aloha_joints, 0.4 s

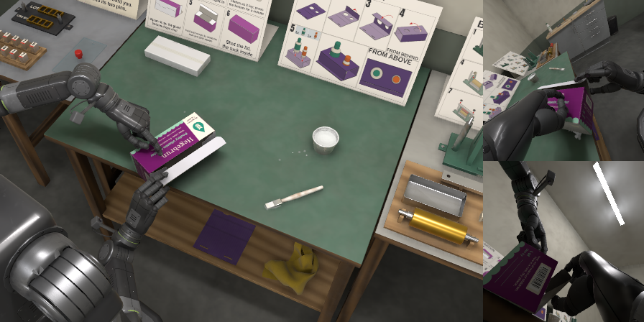R joints 2 10 -55 83 53 75 -57, 401 -36 861, 100 -7 -5, 5 -2 100, 28, tips 15 17 124, 15 76 125, 6 44 74, -10 40 66, -21 39 60. L joints 45 39 -50 104 75 -64 -19, 438 80 890, -3 -13 -99, -39 91 -10, 0, tips 33 -78 94, 29 -109 121, 5 -40 64, -10 -38 58, -22 -37 55. Torso joints 312. Base. Camera -91 -622 1976, 48 34 -81, 59 -81 1
[0.791, 0.677, -0.866, 1.821, 1.312, -1.124, -0.324, 0.00, 0.033, -0.078, 0.094, 0.029, -0.109, 0.121, 0.005, -0.040, 0.064, -0.010, -0.038, 0.058, -0.022, -0.037, 0.055, 0.029, 0.176, -0.958, 1.445, 0.929, 1.301, -1.000, 0.30, 0.015, 0.017, 0.124, 0.015, 0.076, 0.125, 0.006, 0.044, 0.074, -0.010, 0.040, 0.066, -0.021, 0.039, 0.060, 0.312, 0.000, 0.000, 0.000]

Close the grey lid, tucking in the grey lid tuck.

[0.799, 0.668, -0.876, 1.806, 1.302, -1.136, -0.323, 0.00, 0.033, -0.078, 0.094, 0.027, -0.102, 0.124, 0.005, -0.040, 0.064, -0.010, -0.038, 0.058, -0.022, -0.038, 0.056, 0.013, 0.147, -0.943, 1.445, 0.892, 1.267, -1.158, 0.30, 0.015, 0.017, 0.124, 0.015, 0.076, 0.125, 0.006, 0.044, 0.074, -0.010, 0.040, 0.066, -0.021, 0.039, 0.060, 0.311, 0.000, 0.000, 0.000]
